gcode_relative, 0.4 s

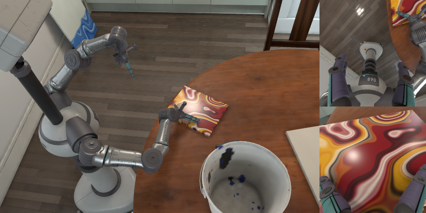R 498 -193 12, 72 9 -69, 16 -99 4, 83, tips 0 -73 79, 8 73 80, -8 73 80. L 326 -2 298, 0 0 -100, 0 -100 0, 83, tips 0 50 96, 8 -49 97, -8 -49 97. Camera 18 -801 1180, 28 51 -82, 80 -59 -9

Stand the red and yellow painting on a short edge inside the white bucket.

T1 G91 G1 X-22.3 Y47.0 Z-0.2 A0.0 B0.0 C5.6 S83.2
